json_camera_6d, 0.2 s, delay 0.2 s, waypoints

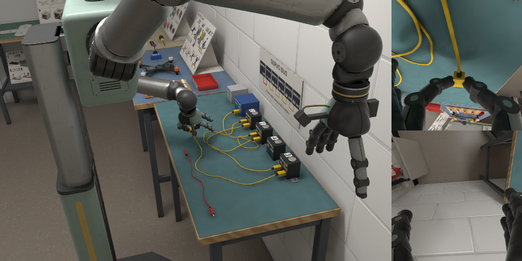R 276 68 762, 6 86 50, -23 -48 85, 126, tips 0 -75 145, 23 74 147, 0 74 147, -23 74 147. L -18 -10 1684, 6 45 89, -98 17 -2, 10, tips 0 17 145, 23 -85 141, 0 -10 146, -23 -88 140. Base. Camera 888, -6 -86 -50
{"right": {"position": [0.276, 0.068, 0.762], "rotation": [-0.972, 0.164, -0.171, -0.230, -0.476, 0.849], "gripper": 0.126, "thumb": [0.000, -0.075, 0.145], "index": [0.023, 0.074, 0.147], "middle": [0.000, 0.074, 0.147], "ring": [-0.023, 0.074, 0.147]}, "left": {"position": [-0.018, -0.010, 1.684], "rotation": [0.163, 0.877, -0.451, -0.985, 0.174, -0.017], "gripper": 0.010, "thumb": [0.000, 0.017, 0.145], "index": [0.023, -0.085, 0.141], "middle": [0.000, -0.010, 0.146], "ring": [-0.023, -0.088, 0.140]}, "base": [0.000, 0.000, 0.000]}

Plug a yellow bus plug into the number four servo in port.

{"right": {"position": [0.276, 0.068, 0.761], "rotation": [-0.971, 0.165, -0.170, -0.230, -0.475, 0.849], "gripper": 0.126, "thumb": [0.000, -0.075, 0.145], "index": [0.023, 0.074, 0.147], "middle": [0.000, 0.074, 0.147], "ring": [-0.023, 0.074, 0.147]}, "left": {"position": [0.005, -0.002, 1.668], "rotation": [0.042, 0.886, -0.462, -0.986, 0.110, 0.122], "gripper": 0.000, "thumb": [0.000, -0.009, 0.131], "index": [0.023, -0.080, 0.144], "middle": [0.000, 0.027, 0.121], "ring": [-0.023, -0.086, 0.142]}, "base": [0.000, 0.000, 0.000]}
